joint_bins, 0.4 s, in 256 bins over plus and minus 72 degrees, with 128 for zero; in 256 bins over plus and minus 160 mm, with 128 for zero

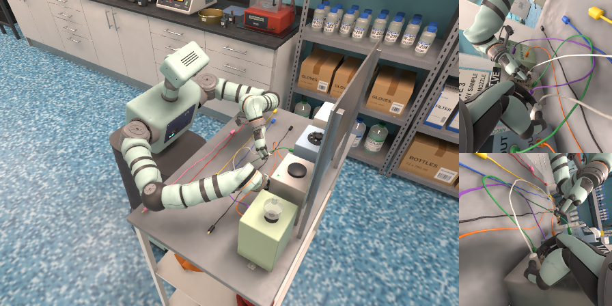R joints 95 57 -50 77 136 -87 -46, 649 -127 54, 37 10 -92, -25 97 0, 0, tips 18 32 89, 16 51 91, 5 38 53. L joints 96 41 -43 109 91 -109 44, 569 12 86, 41 23 -88, -49 87 0, 3, tips 14 -28 91, 15 -49 91, 5 -38 53. Torso joints 107. Base. Camera 886 -756 864, -39 62 -68, 84 55 1

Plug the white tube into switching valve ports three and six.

128 129 128 130 125 131 132 0 128 128 128 128 128 128 128 128 128 128 128 128 128 128 128 128 1 128 128 128 128 128 128 128 128 128 128 128 128 128
